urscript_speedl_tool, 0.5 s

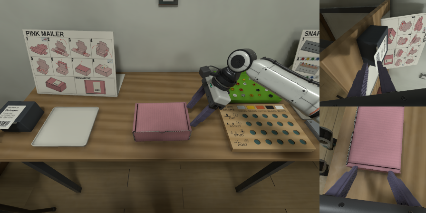R 128 469 372, -39 92 -1, -2 0 100, 80. L -630 466 276, 51 40 76, 0 -88 47, 24. Base. Head 0 49. Camera 1350, 0 75 66, 100 0 0

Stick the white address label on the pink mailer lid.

speedl(in_tool([0.000, 0.000, 0.000, 0.00, 0.00, 0.00]), a=5) # right
rq_move(96) # right
speedl(in_tool([-0.008, 0.029, 0.076, 0.00, -0.01, 0.00]), a=5) # left
rq_move(207) # left
set_base([0.000, 0.000, 0.000])
set_head([0.00, 0.00])
